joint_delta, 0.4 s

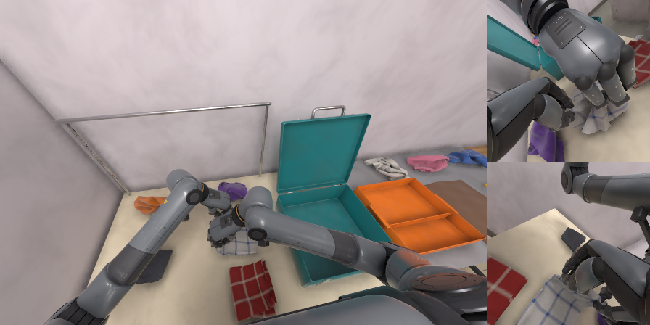R joints 14 40 -51 133 51 -67 -22, 337 22 106, 1 6 -100, -1 100 6, 0, tips 17 43 121, 24 57 124, 6 56 123, -13 53 121. L joints 16 25 -35 118 53 -86 -36, 434 21 105, 0 6 -100, -1 100 6, 0, tips 18 -43 121, 24 -57 124, 6 -55 123, -13 -52 121. Torso joints 724. Base. Head -10 45. Camera 131 -14 681, 70 -12 -71, -17 -98 0

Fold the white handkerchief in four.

R467556540518552524456500t501506498i500495498m500499499r500500500 L526472461472468507526500t501492497i499508497m500501500r500500500 B500500500
